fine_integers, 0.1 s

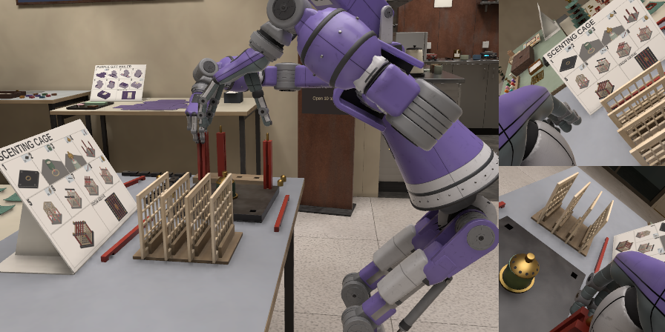R 592 -106 177, 3 -1 -100, 4 100 -1, 21, tips 15 28 124, 24 64 125, 6 63 125, -10 42 58. L 368 440 325, 0 0 -100, -100 0 0, 96, tips 15 12 123, 21 -106 124, 4 -106 125, -13 -107 122. Base. Camera 177 1373 481, 17 -95 -25, -98 -17 -2
59157,-10613,17743,581,31135,-93,2069,1545,2807,12447,2423,6448,12490,587,6305,12532,-993,4222,5840,36771,43976,32542,22211,-22217,3,9600,1502,1199,12308,2110,-10566,12424,396,-10620,12530,-1255,-10691,12154,0,0,0

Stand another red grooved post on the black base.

59098,-10618,17019,570,31133,-91,558,1488,3414,12325,2395,6245,12426,570,5846,12359,-992,4230,5842,36770,43974,32543,22207,-22223,7,9600,1502,1199,12308,2110,-10566,12424,396,-10620,12530,-1255,-10691,12154,-3,-1,0
